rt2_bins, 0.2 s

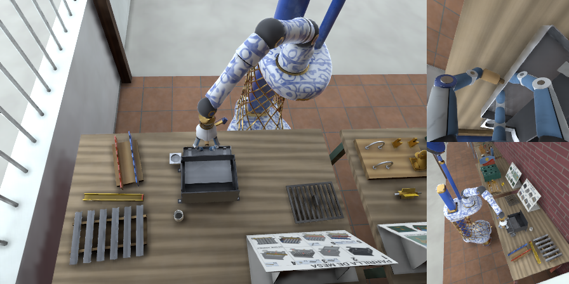R 412 -420 50, 9 1 -100, 100 0 9, 46, tips 0 -38 146, 20 18 144, -20 18 144. Base. Camera 981 -483 1114, -48 8 -87, 6 100 6

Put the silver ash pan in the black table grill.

0 140 128 128 128 128 128 200 128 128 128 128 128 128 128 128 128 128 128 128
